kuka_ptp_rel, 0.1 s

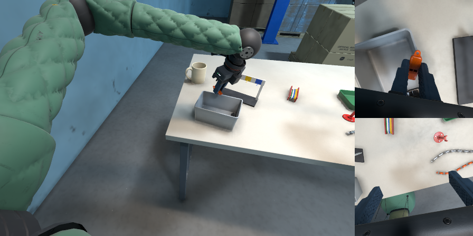R joints 126 55 -111 89 -70 100 -148, 797 -435 358, 0 0 -100, 0 -100 0, 110. L joints 104 25 -103 108 86 -92 -47, 731 7 113, 19 25 -95, 78 -63 -1, 17. Torso joints 533. Camera 142 18 496, 69 19 -70, 27 -96 -1

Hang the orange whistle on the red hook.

L: PTP_REL {A1 0.35, A2 -0.63, A3 -0.48, A4 -0.14, A5 -1.91, A6 0.26, A7 -2.84}
L: GRIP(0.0)
